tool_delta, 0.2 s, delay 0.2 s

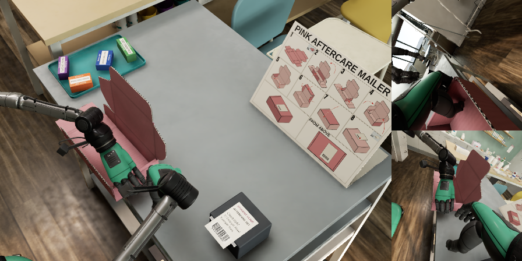R -107 934 550, -21 98 -2, -16 -1 99, 61, tips 15 9 124, 21 85 125, 4 85 125, -13 85 121, -27 88 110. L -190 1044 646, 30 95 7, -41 7 91, 23, tips 15 -28 124, 21 -66 126, 4 -66 125, -12 -66 122, -28 -68 109. Base. Camera 1895, 0 78 63, 100 0 0

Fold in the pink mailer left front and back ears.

R500500500500500500501t500500500i500500500m500500500r500500500l500500500 L482505414501506491537t500519500i500481499m500480500r500480500l501483501 B500500500
